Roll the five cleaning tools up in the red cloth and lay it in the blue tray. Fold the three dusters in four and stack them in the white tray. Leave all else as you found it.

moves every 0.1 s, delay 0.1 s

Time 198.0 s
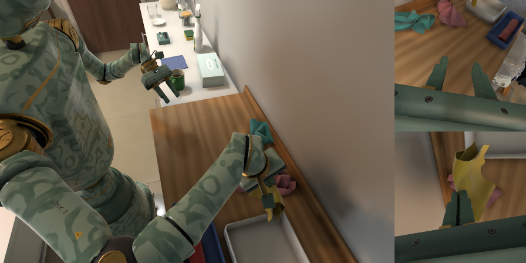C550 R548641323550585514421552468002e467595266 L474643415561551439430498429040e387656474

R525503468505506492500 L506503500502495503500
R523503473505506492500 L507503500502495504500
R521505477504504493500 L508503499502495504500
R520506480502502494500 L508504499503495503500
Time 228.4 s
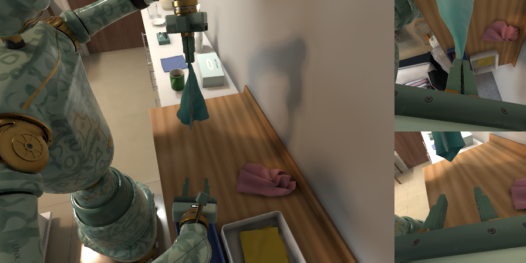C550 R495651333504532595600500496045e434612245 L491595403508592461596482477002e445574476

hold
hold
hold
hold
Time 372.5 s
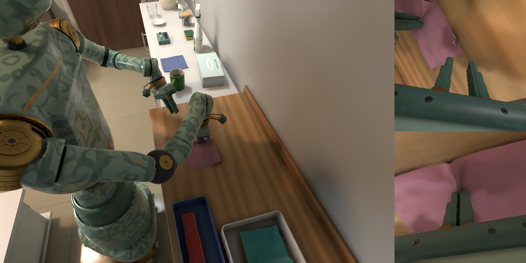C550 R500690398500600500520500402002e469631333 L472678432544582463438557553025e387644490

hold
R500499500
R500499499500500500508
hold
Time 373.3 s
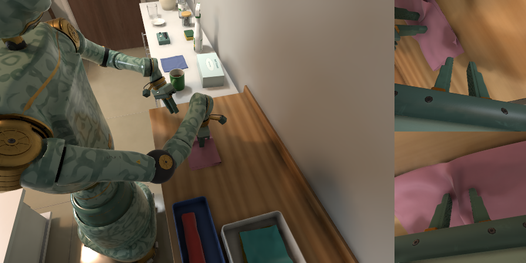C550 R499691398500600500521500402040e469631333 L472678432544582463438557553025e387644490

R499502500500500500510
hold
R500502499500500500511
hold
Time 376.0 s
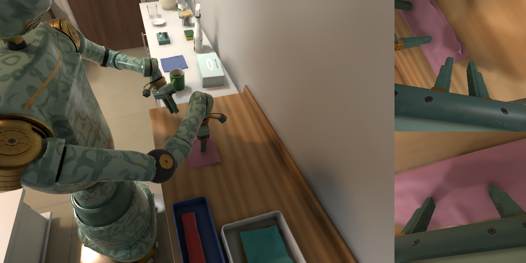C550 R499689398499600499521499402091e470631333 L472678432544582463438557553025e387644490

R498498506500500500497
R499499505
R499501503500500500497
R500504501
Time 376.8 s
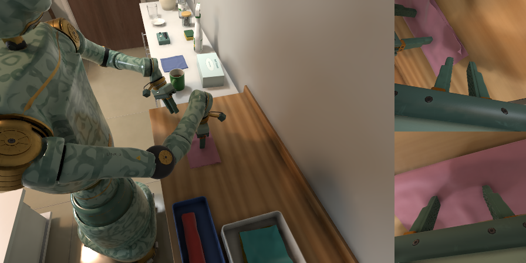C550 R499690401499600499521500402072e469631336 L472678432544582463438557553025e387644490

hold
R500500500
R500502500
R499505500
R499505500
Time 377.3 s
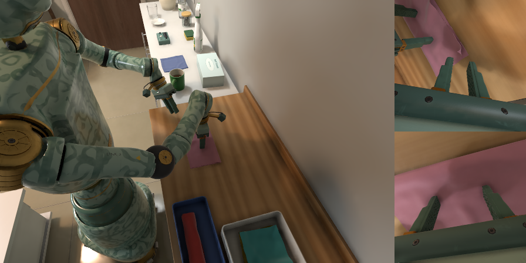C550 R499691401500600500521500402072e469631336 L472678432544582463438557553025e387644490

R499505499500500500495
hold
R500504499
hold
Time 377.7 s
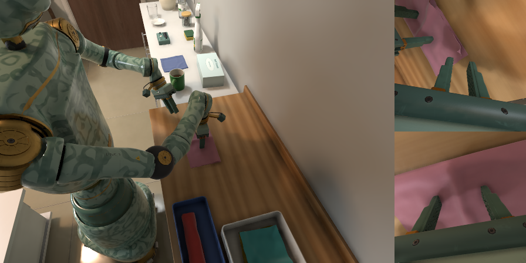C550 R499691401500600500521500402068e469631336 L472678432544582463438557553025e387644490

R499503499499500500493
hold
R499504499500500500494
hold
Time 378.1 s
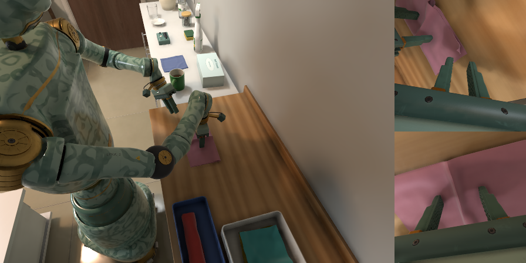C550 R499691401500600500521500402055e469631336 L472678432544582463438557553025e387644490

R500503499499500500494
hold
R500504499500500500494
hold
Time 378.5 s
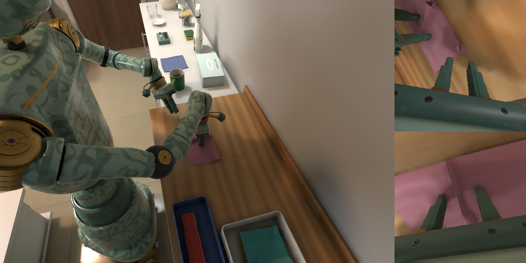C550 R499691401500600500521500402043e469631336 L472678432544582463438557553025e387644490

R499503498499500500493
hold
R500504499
hold
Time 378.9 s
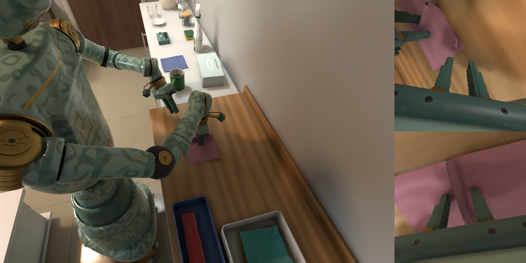C550 R499691401500600500521500402036e469631336 L472678432544582463438557553025e387644490

hold
hold
R500499499500500500497
R500498499500501501490
hold
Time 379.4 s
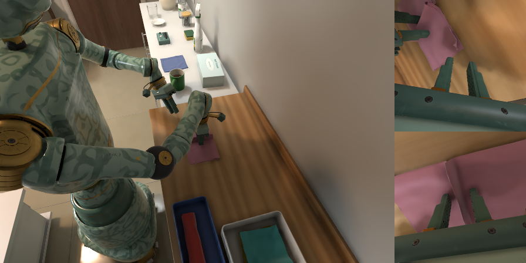C550 R499691401500600500521500402026e469631336 L472678432544582463438557553025e387644490

R499499500 L500499500
hold
hold
R500499499500500500492
hold
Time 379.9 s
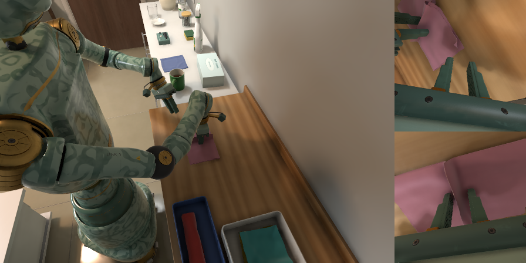C550 R499691401499600500520500402026e469631336 L472678432544582463438557553025e387644490

hold
R499500500500500500491
hold
hold
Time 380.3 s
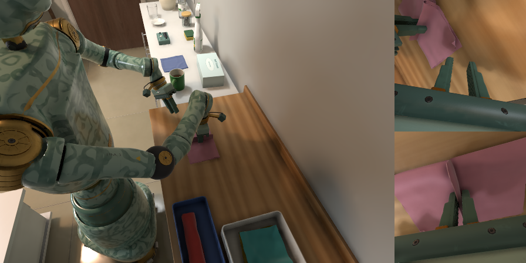C550 R499690401499600500520500402009e469631336 L472678432544582463438557553025e387644490

hold
R500500500500500500495
hold
hold
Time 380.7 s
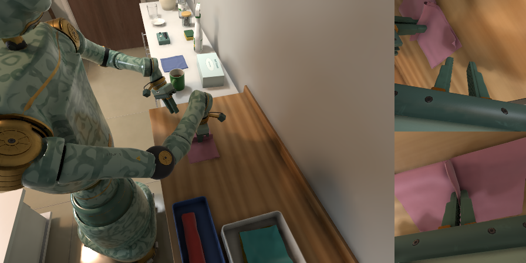C550 R499690401499600500520500402004e469631336 L472678432544582463438557553025e387644490

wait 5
R500495499
R500489499
R501485499
R501483499
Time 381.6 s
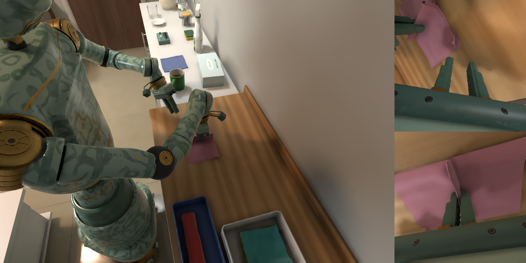C550 R499688401499600500521500402004e469630335 L472678432544582463438557553025e387644490

R501479500
R501476500
R501473499
R501471498
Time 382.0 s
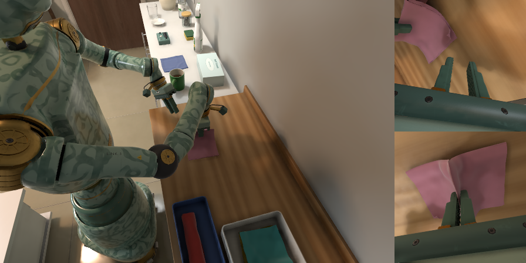C550 R499679401500600500520500402004e472626334 L472678432544582463438557553025e387644490

R501470499
R501471499
R501473499500500499500
R501475499
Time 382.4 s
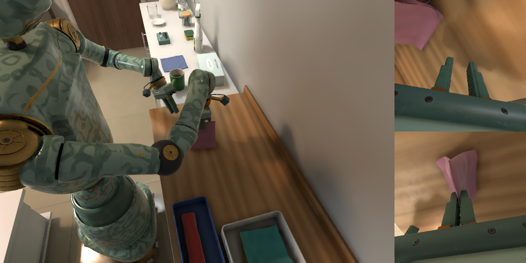C550 R500666400500600500521500402004e475620333 L472678432544582463438557553025e387644490

R501478499
R501481499
R500485499
R500488499
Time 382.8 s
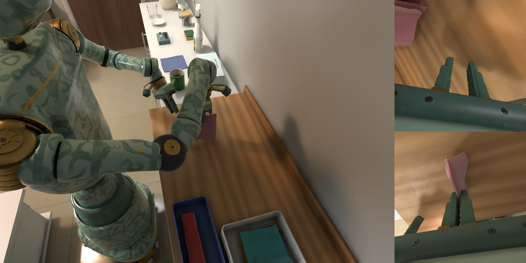C550 R500657400501600500521500402004e478614332 L472678432544582463438557553025e387644490

R500493499
R500497500
hold
hold
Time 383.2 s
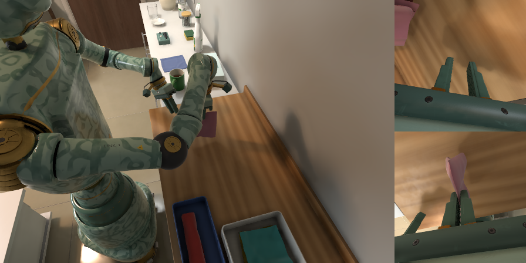C550 R500653400500600500521500402004e479611332 L472678432544582463438557553025e387644490

hold
hold
hold
hold
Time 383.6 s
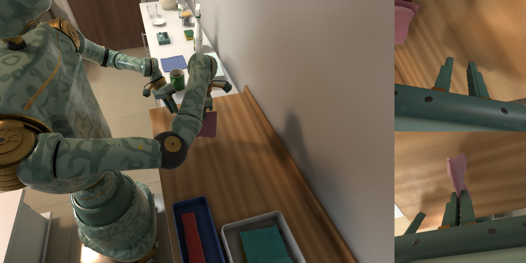C550 R500653400500600500521500402004e479611332 L472678432544582463438557553025e387644490

hold
hold
hold
R503498496499496499500 L498496501500500500513
R506497492498493497500 L497491503500500500528
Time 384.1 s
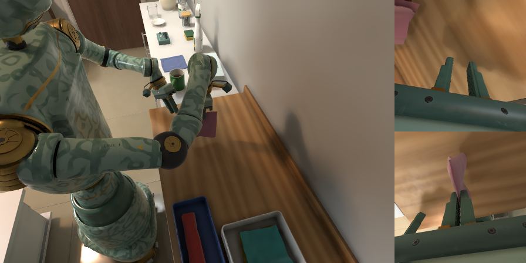C550 R500653400500600500521500402004e479611332 L472678432544582463438557553025e387644490

R507497490497493496500 L497488505
R507497489497493496500 L496487505500500500513
R508496488498492496500 L495484506
R510496487498492496500 L495481507500500500514
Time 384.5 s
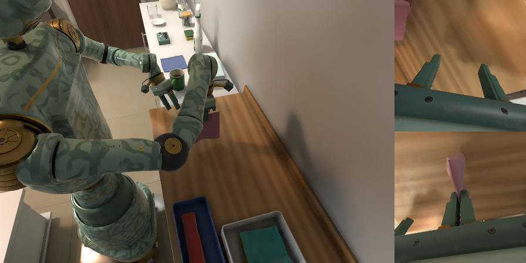C550 R504652396506600497531495405004e479610330 L470673434544582463438557553066e386641493

R512495485497492496500e501502492 L494478508
R513495483496491496500 L493477509500500501515
R514495481497491495500 L493477509
R516494479497490495500 L494477509500500500513
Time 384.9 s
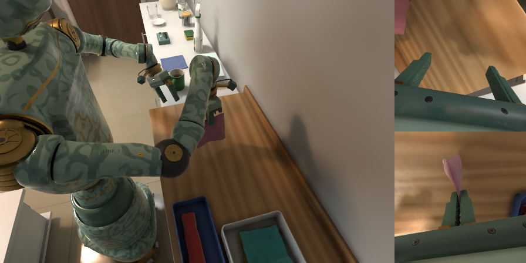C550 R509651389512599494542489410004e480611325 L468664437544582463438557553094e385633498

R518494475496489495500 L494478508e495484509
R520493473496489494500 L494480507
R522493471496489494500 L495483507
R523493470496488494500 L496486506
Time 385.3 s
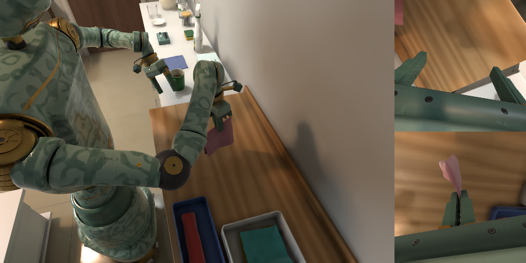C550 R517648378522597492555481419004e481611317 L465654441544582463438557553107e384625502

R525493468496488494500e497509477 L497489504
R526494466496488494500 L497490503
R527495464496487493500 L498494502
R528496464496487493500
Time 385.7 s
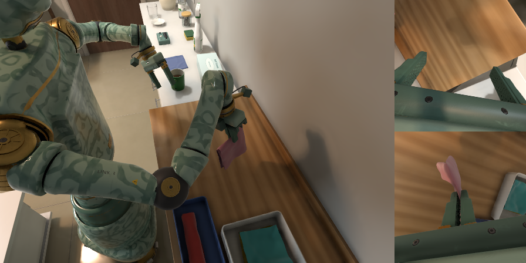C550 R528645364532594491567471432004e480614307 L464649443544582463438557553107e382620505

R529497463496487493500
R529498462495486493500
R528499463496486493500
R528499463496487493500
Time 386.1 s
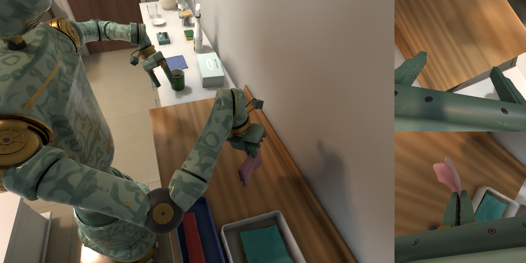C550 R540644348543590493576460449004e477617296 L464649443544582463438557553107e382620505

R527501464496487493500
R526502465496487493500
R525503467496487493500
R524503468496488493500
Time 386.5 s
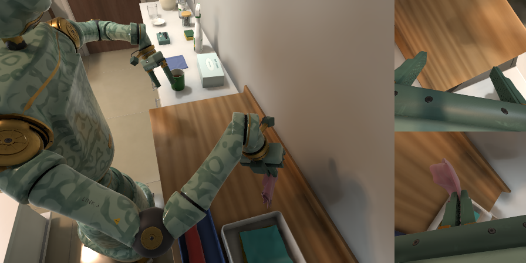C550 R552644332552585497580450467004e473618286 L464649443544582463438557553107e382620505

R522503471497488493500
R520504473497488494500
R518504476497489494500
R517504478497490495500
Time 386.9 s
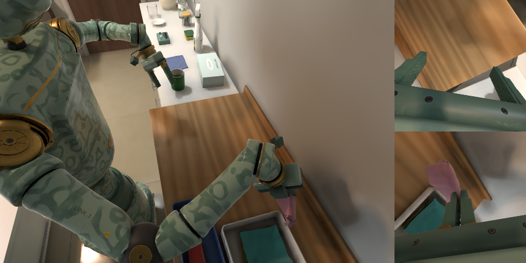C550 R562646318560580502579441485004e470618279 L464649443544582463438557553107e382620505

R515503480497490495500
R513503483498491495500
R511503485498492495500
R510503487497492496500
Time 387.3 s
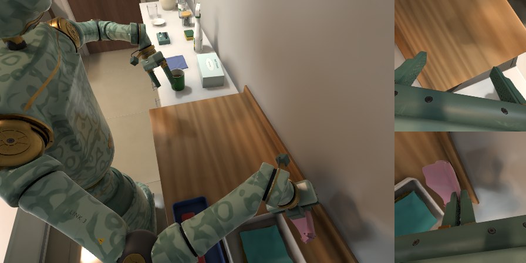C550 R569647309565575508576434499004e468618276 L464649443544582463438557553107e382620505

R509502488498492496500
R508501490498492496500
R506501490498493496500
R506501491498494496500
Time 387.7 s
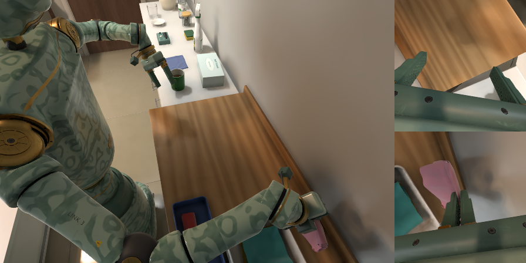C550 R574649304568572514571430511004e467618275 L464649443544582463438557553107e382620505

R503500495499496498500
R501499499
R500499500
hold
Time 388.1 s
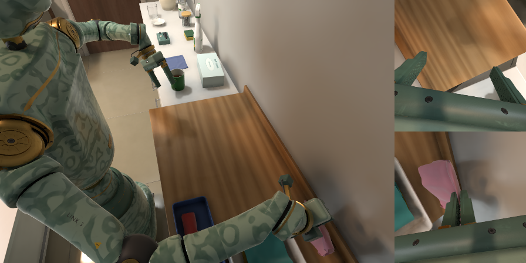C550 R575649301570570517568428517004e467618274 L464649443544582463438557553107e382620505

hold
hold
hold
hold
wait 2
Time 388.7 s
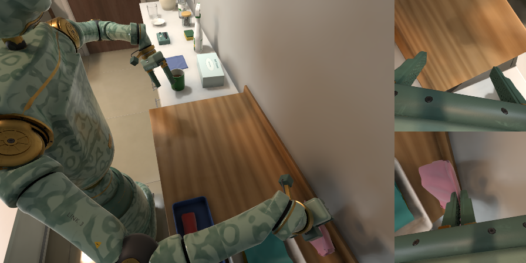C550 R575649302570570517568428516004e467618274 L464649443544582463438557553107e382620505

hold
hold
R500506500
R500512500
R500514500
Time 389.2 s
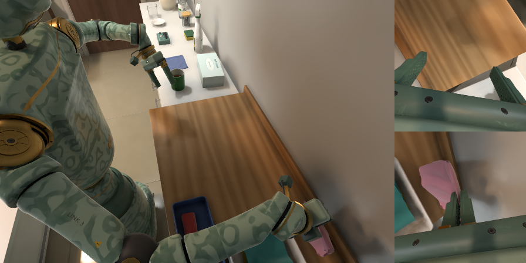C550 R575651302570570517568428516004e467618275 L464649443544582463438557553107e382620505

R500512500
R500510500
R499508500
R497507499
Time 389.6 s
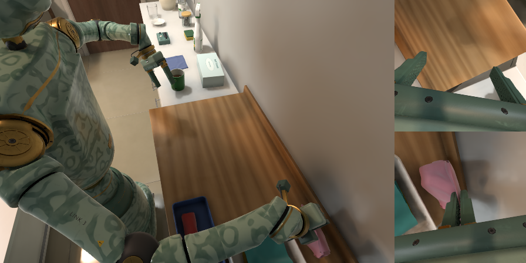C550 R576656302570570517568428516004e467620276 L464649443544582463438557553107e382620505

R494505498
R490504498
R487503497
R485503496
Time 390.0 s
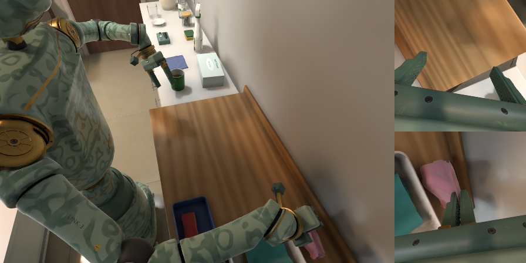C550 R573659301570570516568428516004e465622274 L464649443544582463438557553107e382620505

R484504496
R485505496
R485505496
R484505496
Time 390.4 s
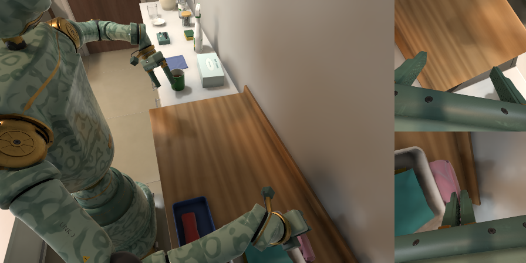C550 R566661299570570516568428516004e460623267 L464649443544582463438557553107e382620505

R483506496
R483506496
R484507496
R486507497
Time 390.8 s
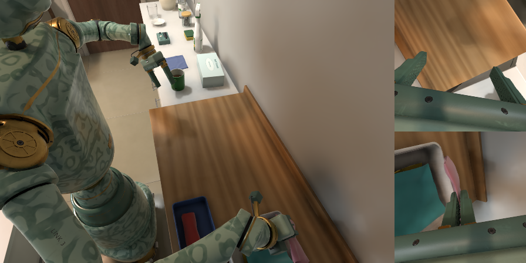C550 R559663298570570516568428516004e454623262 L464649443544582463438557553107e382620505

R486508497500500501500
R486508496500500502500
R487508496
R487508497
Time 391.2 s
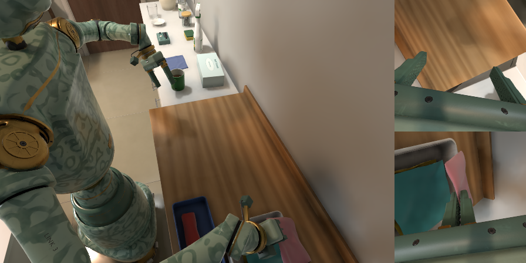C550 R553667296569571516569429516004e449623258 L464649443544582463438557553107e382620505

R488508497499500501500
R488508497499499502500
R488508497500499502500
R488508498500500502500
